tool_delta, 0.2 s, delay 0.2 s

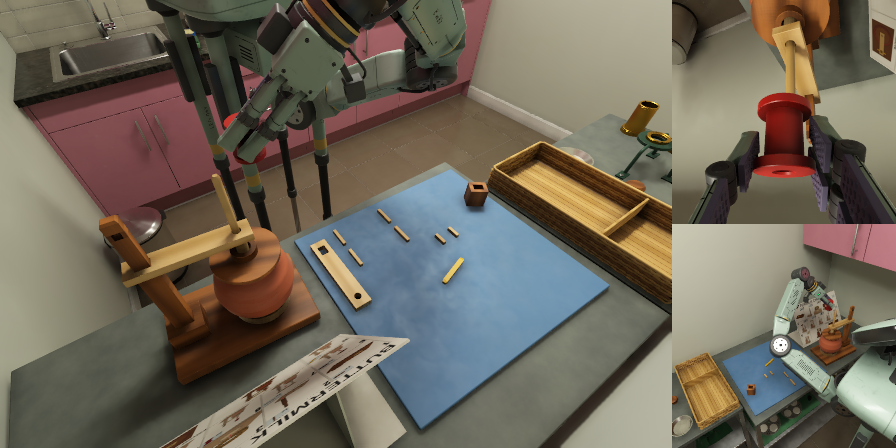R -123 221 366, -70 71 -10, 15 1 -99, 38. Base. Camera 622, -3 73 68, 100 4 0

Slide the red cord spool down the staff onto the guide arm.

R472505543501500502462 B500500500
